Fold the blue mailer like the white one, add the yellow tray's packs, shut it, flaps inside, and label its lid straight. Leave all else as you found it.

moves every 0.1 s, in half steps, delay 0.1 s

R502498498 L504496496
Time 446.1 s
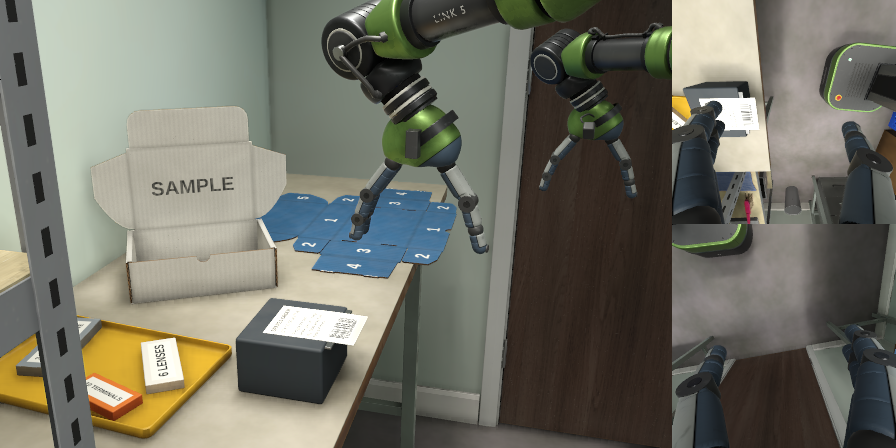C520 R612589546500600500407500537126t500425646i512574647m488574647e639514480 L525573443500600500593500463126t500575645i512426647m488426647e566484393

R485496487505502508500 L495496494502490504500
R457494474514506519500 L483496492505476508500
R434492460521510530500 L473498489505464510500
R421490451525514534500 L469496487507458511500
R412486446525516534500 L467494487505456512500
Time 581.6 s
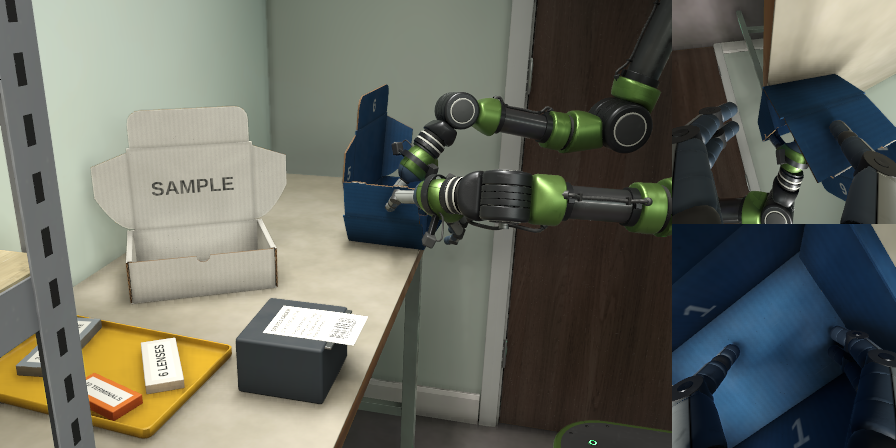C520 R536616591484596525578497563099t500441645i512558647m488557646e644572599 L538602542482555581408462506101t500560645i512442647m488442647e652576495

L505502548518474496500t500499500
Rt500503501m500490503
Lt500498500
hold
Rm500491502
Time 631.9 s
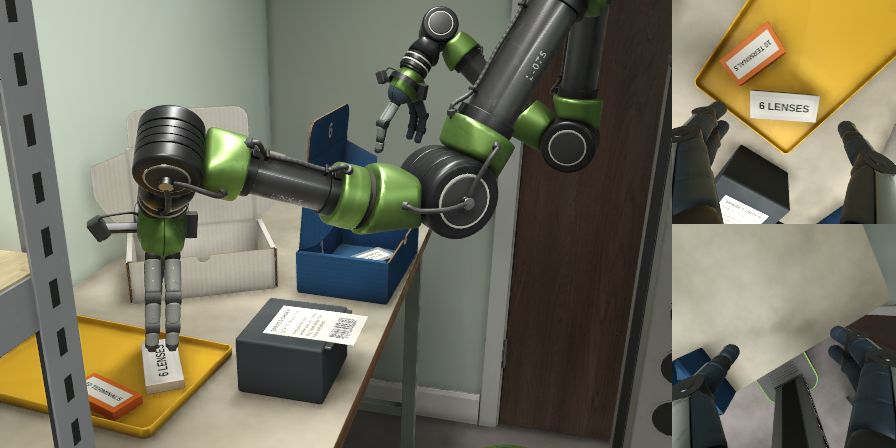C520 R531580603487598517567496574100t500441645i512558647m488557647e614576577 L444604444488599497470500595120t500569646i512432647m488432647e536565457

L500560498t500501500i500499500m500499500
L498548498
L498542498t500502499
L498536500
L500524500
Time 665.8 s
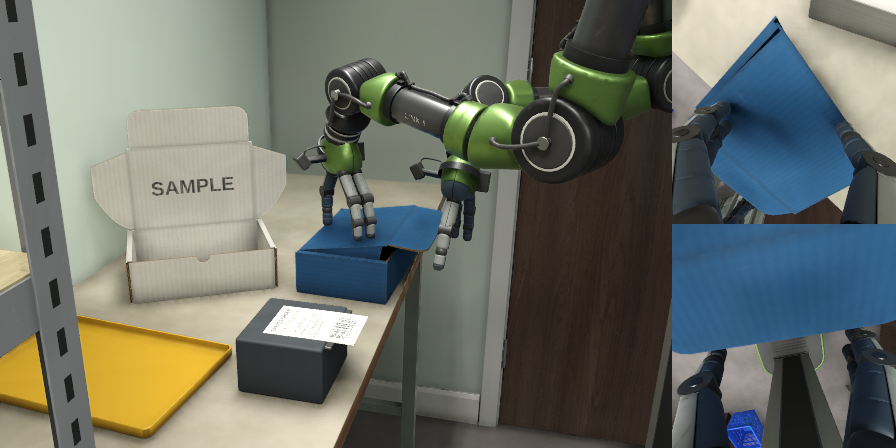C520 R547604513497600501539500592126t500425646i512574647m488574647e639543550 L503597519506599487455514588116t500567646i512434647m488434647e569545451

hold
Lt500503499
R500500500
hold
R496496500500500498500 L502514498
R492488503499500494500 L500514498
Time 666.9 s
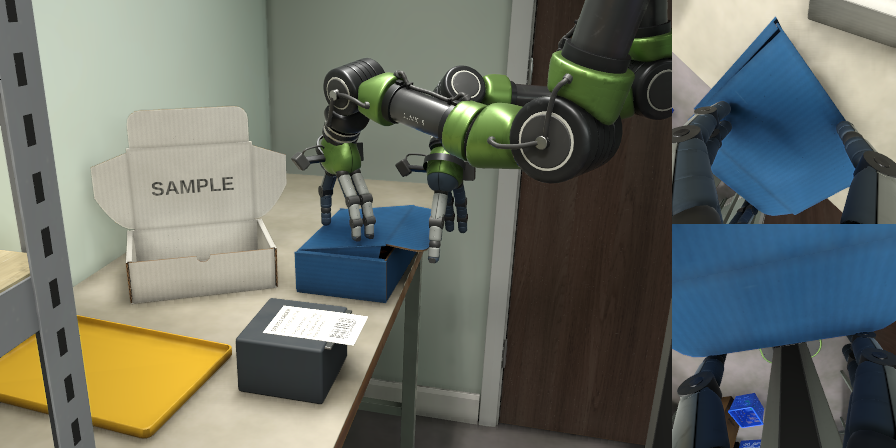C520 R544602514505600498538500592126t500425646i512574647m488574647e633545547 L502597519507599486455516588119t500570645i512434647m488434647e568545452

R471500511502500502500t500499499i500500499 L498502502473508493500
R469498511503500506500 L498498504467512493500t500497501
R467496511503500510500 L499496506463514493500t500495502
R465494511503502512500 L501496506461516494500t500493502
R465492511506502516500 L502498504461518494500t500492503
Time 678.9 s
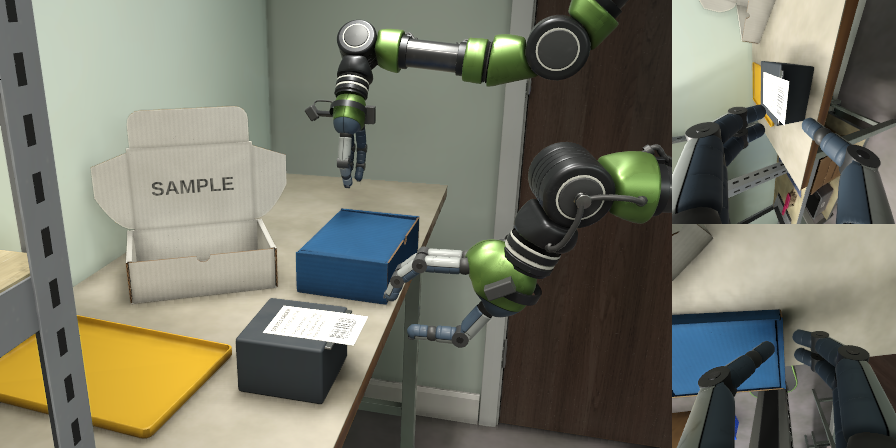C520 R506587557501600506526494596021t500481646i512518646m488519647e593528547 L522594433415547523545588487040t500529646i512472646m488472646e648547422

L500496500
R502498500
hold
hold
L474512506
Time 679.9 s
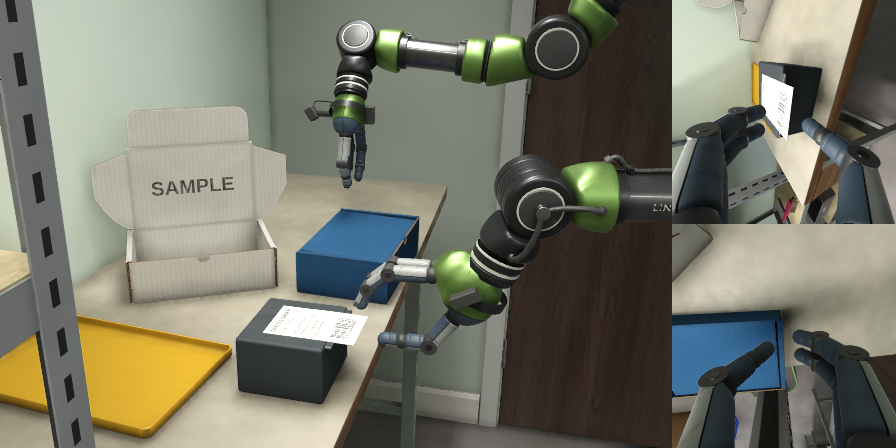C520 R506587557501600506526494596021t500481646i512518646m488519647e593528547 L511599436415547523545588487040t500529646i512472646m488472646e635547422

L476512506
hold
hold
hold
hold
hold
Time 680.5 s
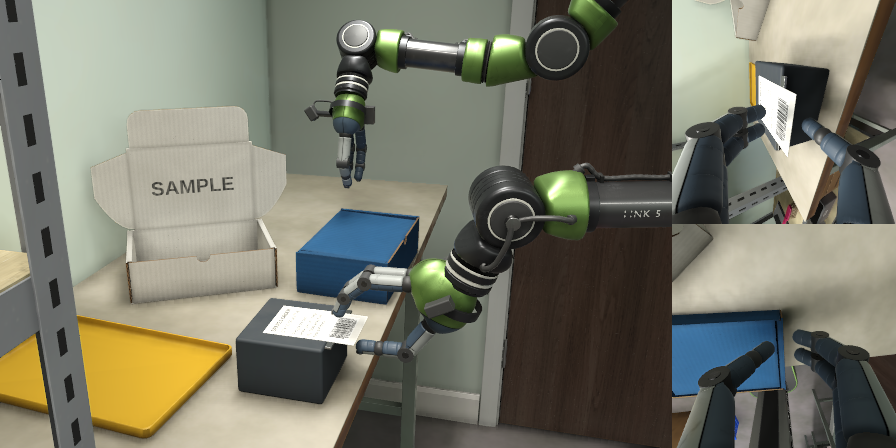C520 R506587557501600506526494596021t500481646i512518646m488519647e593528547 L506601438415547523545588487040t500529646i512472646m488472646e632547422

Lt500495500i500504500m500504500
hold
Lt500495500m500504500
Lt500495500i500504500m500504500
Lt500495500i500504500m500504500
Lt500495500m500504500
Lt500495500i500504500m500504500
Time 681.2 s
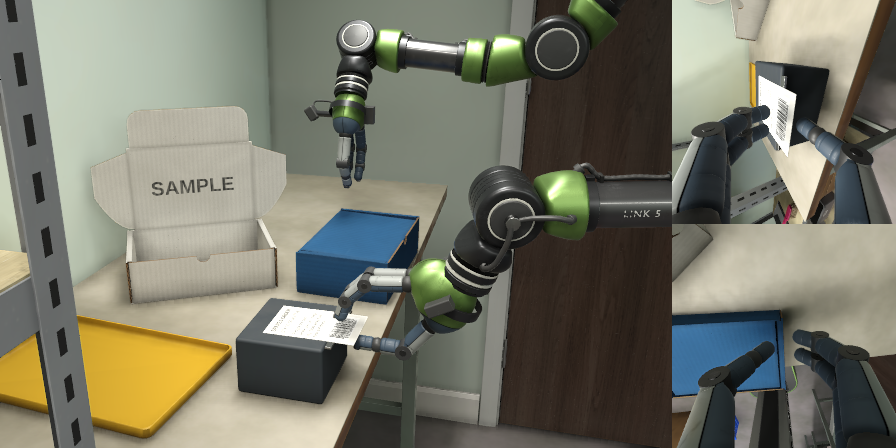C520 R506587557501600506526494596021t500481646i512518646m488519647e593528547 L506601438415547523545588487026t500521646i512478646m488478646e632547422

Lt500495500i500504501m500504501
Lt500495500m500504501
Lt500495500i500504500m500505500
Lt500495500i500506500m500506500
Lt500495500i500506500m500506500
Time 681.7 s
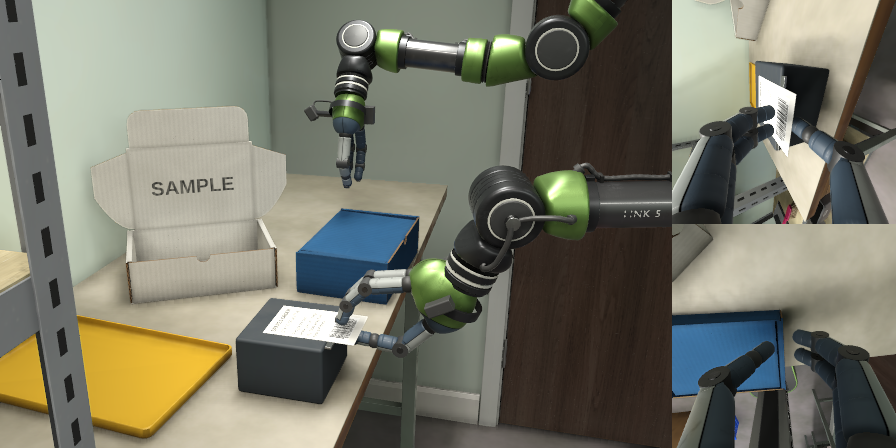C520 R506587557501600506526494596021t500481646i512518646m488519647e593528547 L506601438415547523545588487013t500514646i512483647m488484647e632547422

Lt500495500i500505500m500506500
Lt500495500i500506500m500506500
Lt500495500i500506500m500506500
Li500506500m500506500
L506498499t500498499i500501499m500502499
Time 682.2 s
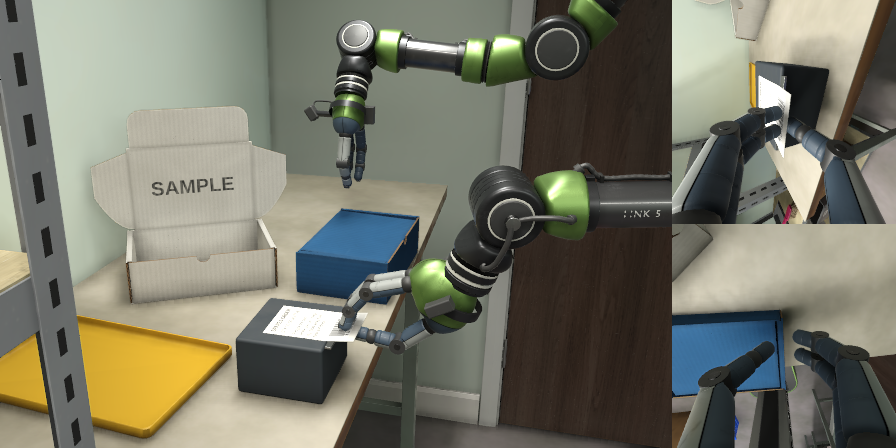C520 R506587557501600506526494596021t500481646i512518646m488519647e593528547 L506601438415547523545588487000t500507646i512491647m488491648e632547422

L516494496t500491495i500506497m500507496
L526486494t500483491i500512494m500513493
L533474491t500479488i500517492m500518491
L539460488t500481489
L541446488t500483490
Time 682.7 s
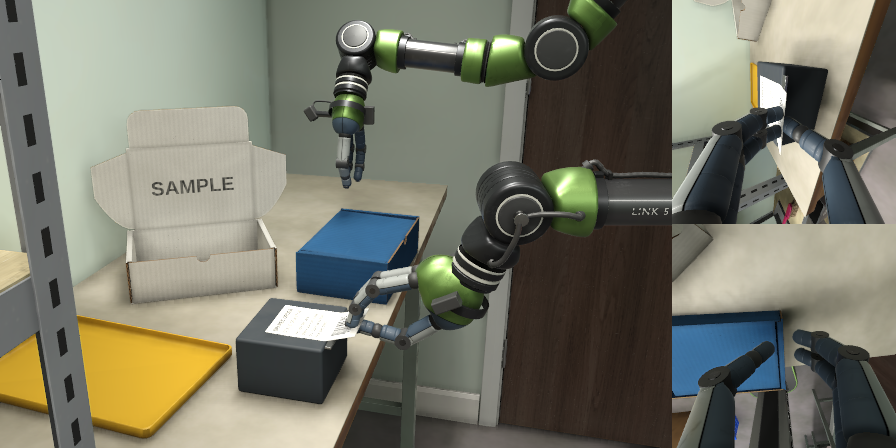C520 R505587557501600506526494596021t500481646i512518646m488519647e593528547 L510599437415547523545588487000t500504644i512492647m488492647e637548422

L537432488
L531422489i500517492
R500498500 L528414495
L522406504
L515418529
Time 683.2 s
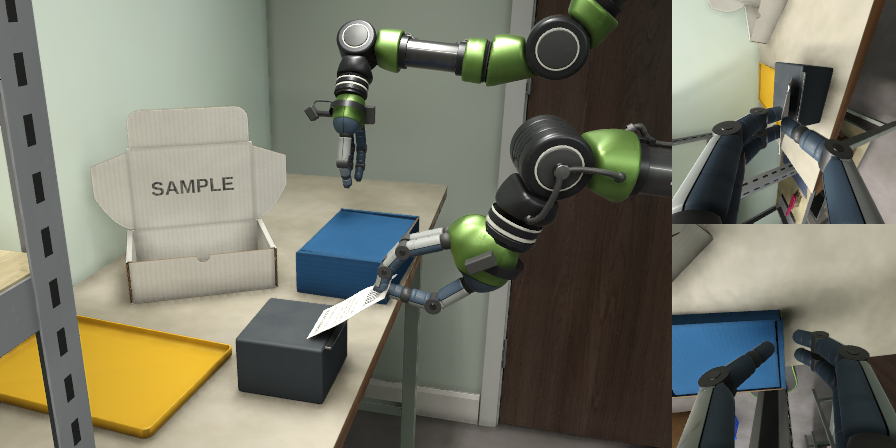C520 R506587557501600506526494596021t500481646i512518646m488519647e593528547 L517583435415547523545588487000t500504644i512492647m488492646e644547422

L504442568502502500500
L491470599
L485488620
L482496626500502500500
L482498628500504500500
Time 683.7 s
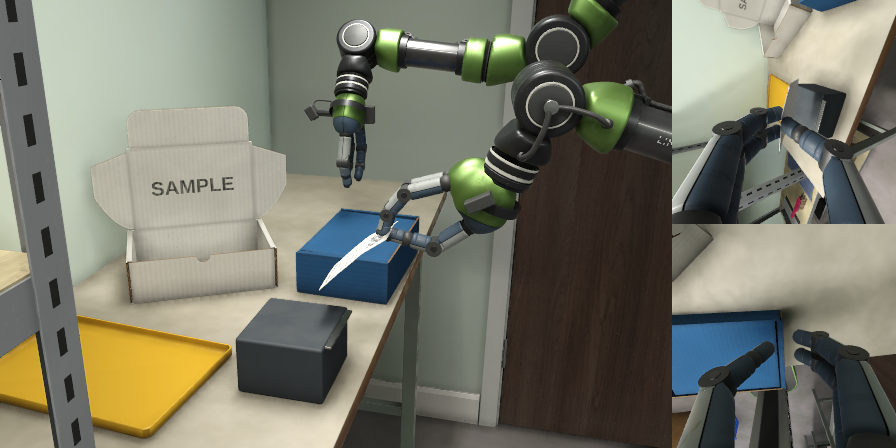C520 R506587557501600506526494596021t500481646i512518646m488519647e593528547 L517574452415547524545588488000t500504644i512492647m488492646e638548422

L484500626
L484500626
L484500626502504500500
L482498626
L482498626
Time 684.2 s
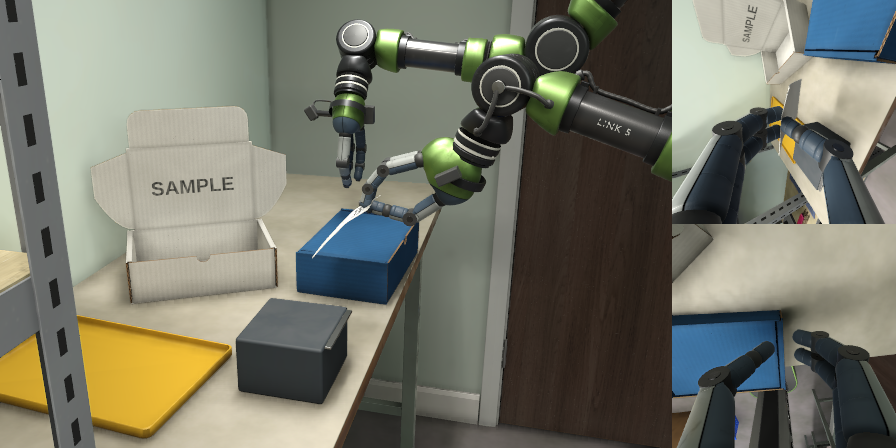C520 R506587557501600506526494596021t500481646i512518646m488519647e593528547 L512574480416547526545588487000t500504644i512492647m488492646e626546429

L484498626500504500500
L486500624t500484491i500517491
L489502618
L494504609
L501508596
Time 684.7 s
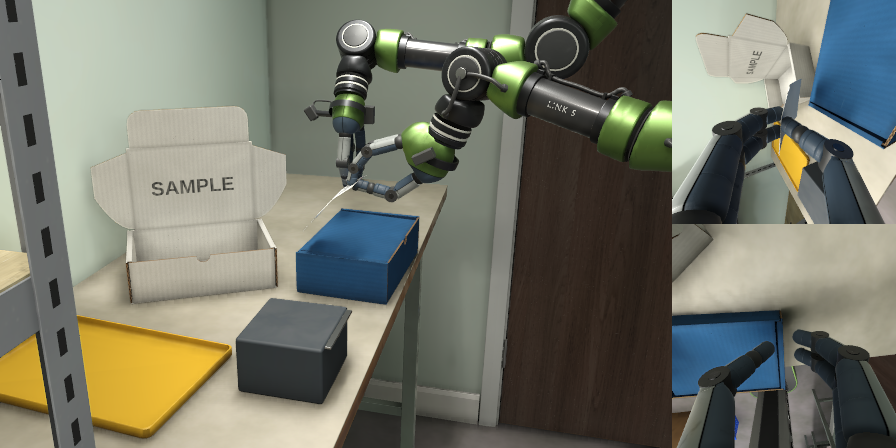C520 R506587557501600506526494596021t500481646i512518646m488519647e593528547 L508574507416547527545588486000t500504644i512492646m488493646e614542442

L508512586
L511514577
L512512561
L507506535
hold
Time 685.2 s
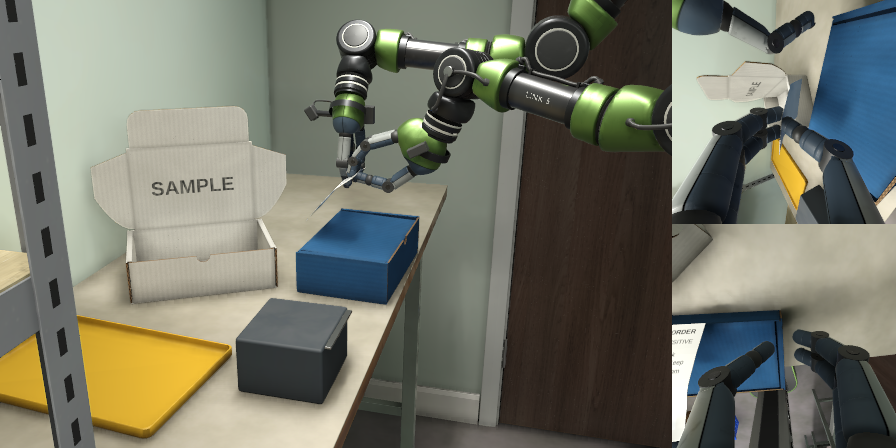C520 R506587557501600506526494596021t500481646i512518646m488519647e593528547 L510577525416547527545588486000t500504644i512492646m488493646e610538451

hold
hold
hold
hold
hold
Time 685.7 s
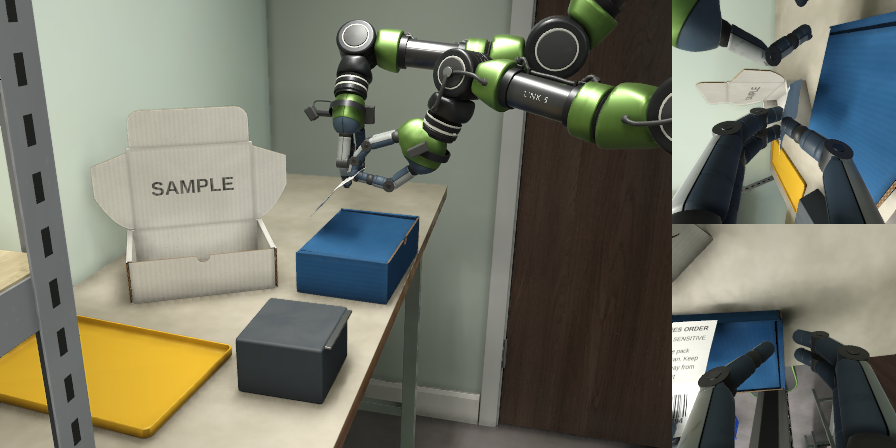C520 R506587557501600506526494596021t500481646i512518646m488519647e593528547 L510577526416547527545588486000t500504644i512492646m488493646e609538451

R504496498 L504498496
hold
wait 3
L510506495
L517514492500502502500
R502498498 L523520492
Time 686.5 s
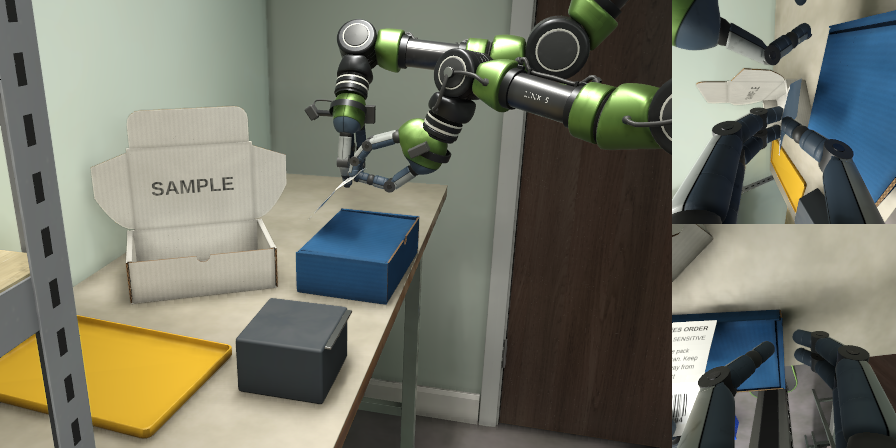C520 R506587557501600506526494596021t500481646i512518646m488519647e594528547 L511578525416547527545588486000t500504644i512492646m488493646e611539450

L523520492
L520520494t500485492i500517491m500517491
L514522495
L510524497
R501500492 L510526495
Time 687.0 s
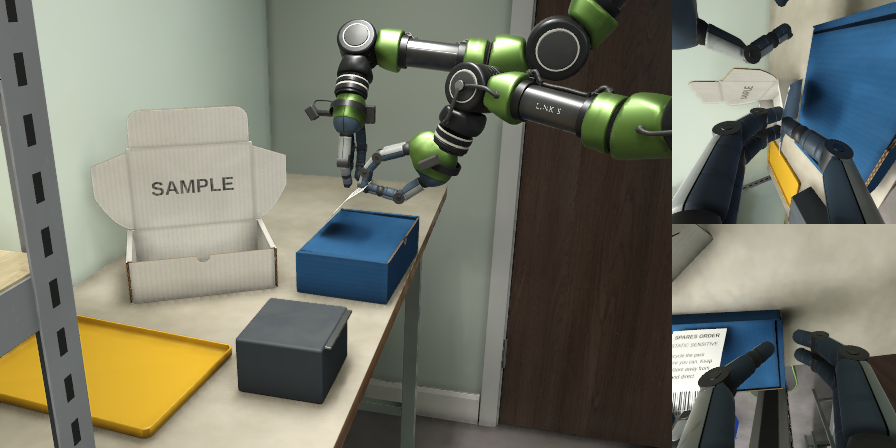C520 R506587557501600506526494596021t500481646i512518646m488519647e593528547 L514583524416547528544589486000t500504644i512492646m488493646e613540448

R501504464501500508500 L512528495
R499510430504500516500 L515532493
R497516406506500520500 L519534492
R492518396506500518500 L521536490
R484524399501500508500 L523536490
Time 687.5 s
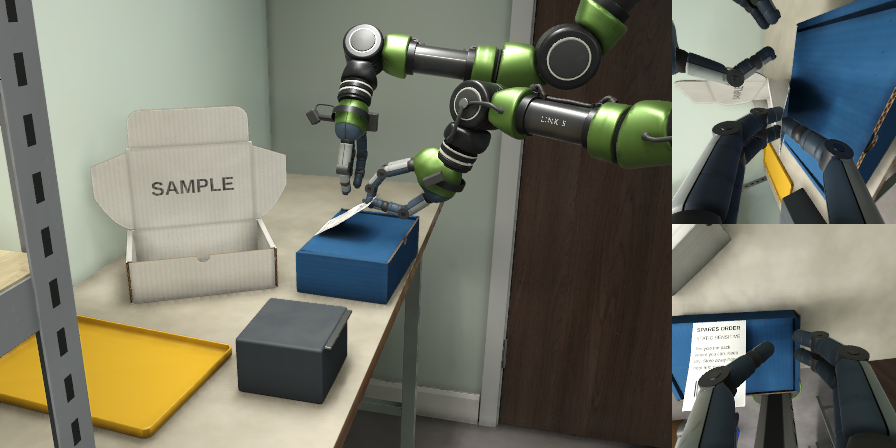C520 R505589546493599508526494596021t500481646i512518646m488519647e599533541 L517590523416547528544588485000t500504644i512492646m488493646e615541447

R477530408498500496500 L523534492
R477540428495500486500 L518526494
R481544448494500480500
R493542471494500484500
R501536486
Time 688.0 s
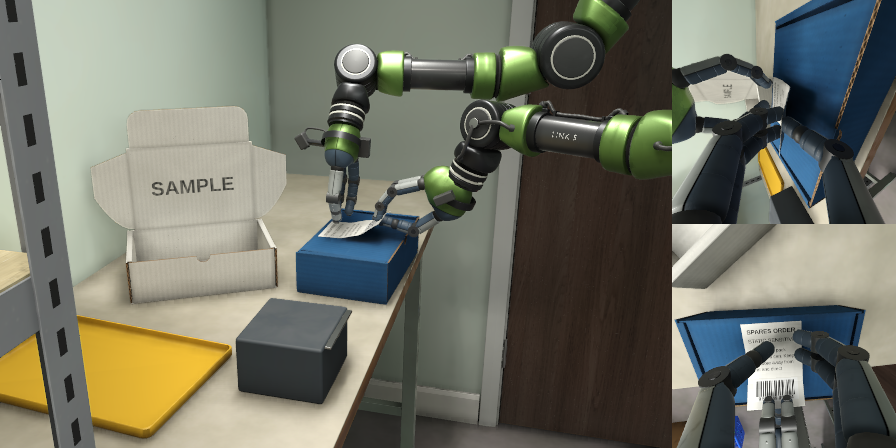C520 R501597529499600507526494596021t500481646i512518646m488519647e590527536 L520596522416547528544588485000t500504644i512492646m488493646e617542445

R505522493
hold
R506512501502500498500t500497501
R506512501t500496502
Rt500495502
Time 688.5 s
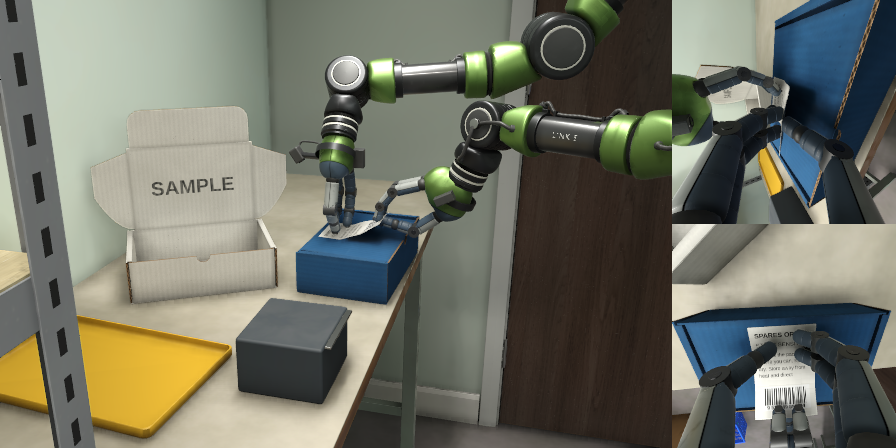C520 R500600528501600505526495596018t500483644i512518646m488519647e589526536 L520596522416546528544589485000t500504644i512492646m488493646e617542446

hold
Rt500494503 L502494498t500492496i500509496m500509496
Ri500501501 L502490498t500499500i500501500m500501500
Rt500493503 L510486497t500501500i500498500m500498500
L521486492t500502500i500497500m500497500
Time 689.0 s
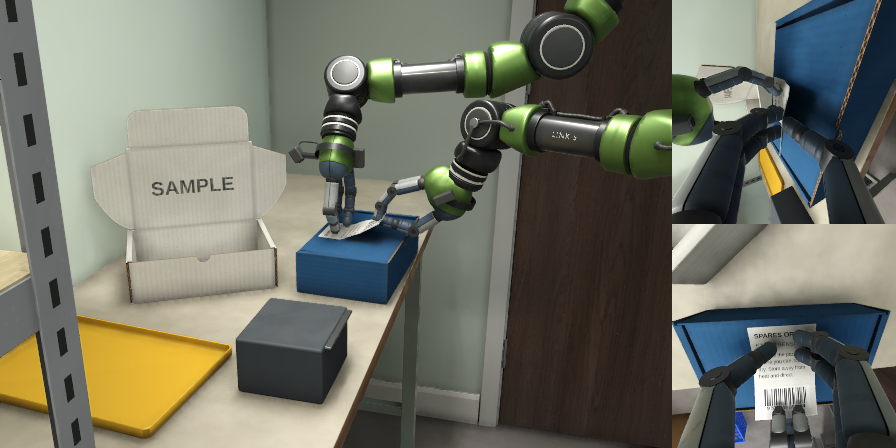C520 R500600528501600505526495596018t500483644i512518647m488519647e589526536 L520595522416546528544589486000t500506645i512492647m488492647e617542445

Rt500492503 L537490488t500503499i500496500m500496500
Rt500491503 L555492483t500507498i500492500m500492500
L562504478t500508498i500494500
Rt500491504 L566520478t500507498
Rt500491503i500500499 L556544481t500504498
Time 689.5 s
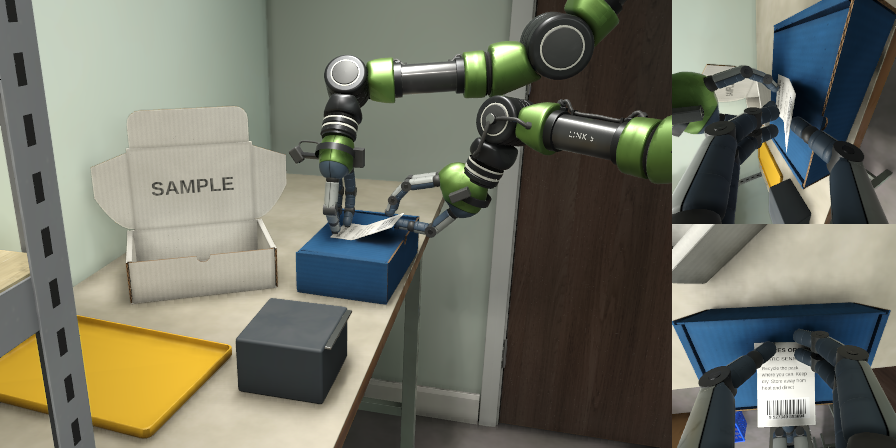C520 R501600528501600505526495596020t500482645i512519647m488519647e589526536 L529594519416546528544589485015t500517645i512485646m488485646e624545439

L535568487t500503499
R504512502 L512578495t500502500
R504510500t500492503 L500574500t500500501
R512508499 L494554503
R524508494 L496536498t500502501
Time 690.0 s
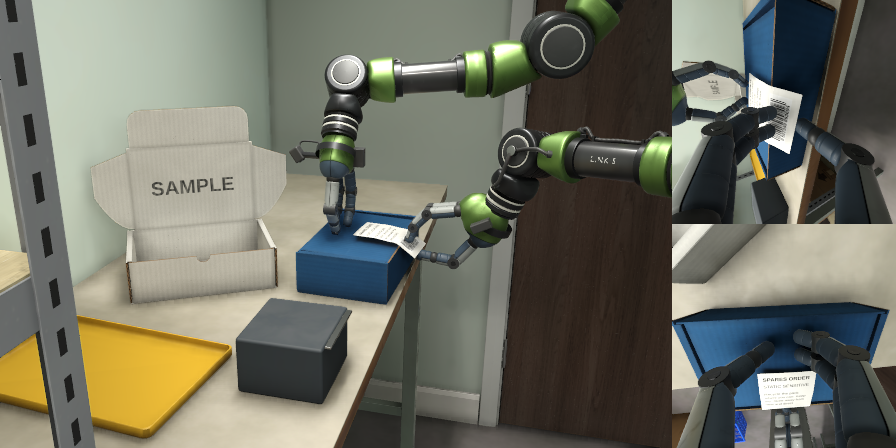C520 R500599528501600505526495596021t500480646i512519646m488519647e589526536 L534607518415546528543589486022t500521645i512482646m488482646e625545439

R535510489 Lt500495498i500507498m500507498
R545510486 Lt500488495i500511496m500511496
R549512485t500494501 Lt500486495i500510497m500510497
R549512485t500495501 Lt500491497i500506498m500506498
R547512485 Lt500506504i500491503m500491503
